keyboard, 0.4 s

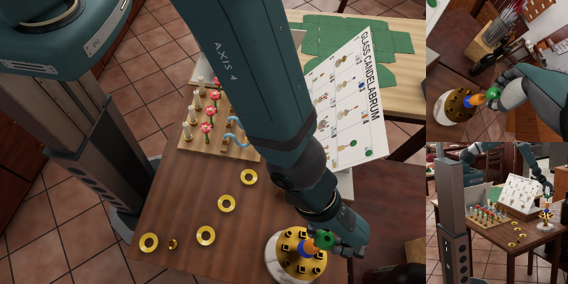R 189 506 88, -6 99 -11, 89 1 -45, 30, tips 15 24 125, 21 69 125, 4 69 125. Base. Camera 799, -4 86 52, 100 5 0

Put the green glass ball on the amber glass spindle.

> f32 x15 thumb 0 -4 1 index 0 2 0 middle 0 1 0
